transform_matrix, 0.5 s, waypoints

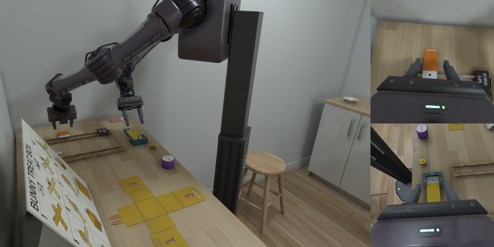R 338 85 905, -51 42 -75, 63 78 1, 59. L 642 209 874, 44 -39 -81, -66 -76 1, 59. Base. Camera -273 1088 1379, 32 -87 -38, -93 -36 5
right matrix: -0.583 0.629 -0.515 0.338 0.466 0.778 0.422 0.085 0.665 0.006 -0.747 0.905; gripper: 0.059
left matrix: 0.615 -0.655 0.439 0.642 -0.528 -0.755 -0.389 0.209 0.586 0.007 -0.810 0.874; gripper: 0.059
base: 0.000 0.000 0.000

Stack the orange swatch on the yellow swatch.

right matrix: -0.577 0.629 -0.522 0.337 0.467 0.778 0.421 0.086 0.670 -0.001 -0.742 0.905
left matrix: 0.615 -0.652 0.443 0.645 -0.527 -0.758 -0.384 0.211 0.586 0.003 -0.810 0.862
